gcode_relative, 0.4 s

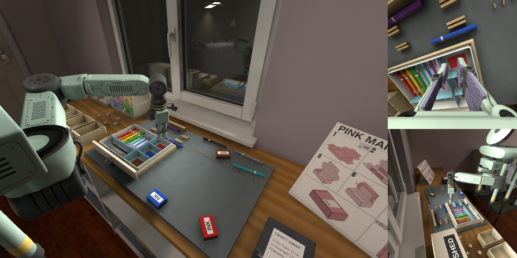R 653 142 101, 4 13 -99, -34 -93 -14, 21. Base. Camera 207 -396 563, 67 51 -54, 61 -79 0

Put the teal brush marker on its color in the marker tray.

G91 G1 X28.5 Y-90.8 Z-3.0 A-3.3 B1.1 C-14.0 S20.6
